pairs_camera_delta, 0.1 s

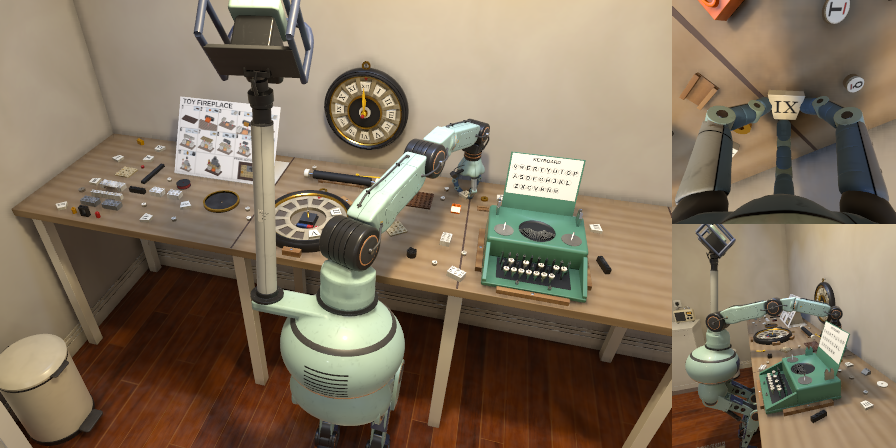R 487 -119 1907, 6 77 63, -11 -62 77, 28, tips 0 -24 147, 22 16 147, -14 8 144. Base. Camera 1858, -2 -80 -60

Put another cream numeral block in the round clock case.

position x=+0 y=-2 z=-2 grip=-15 thumb thumb_x=+0 thumb_y=+9 thumb_z=-3 index index_x=-8 index_y=-10 index_z=-3 middle middle_x=+1 middle_y=-1 middle_z=+0
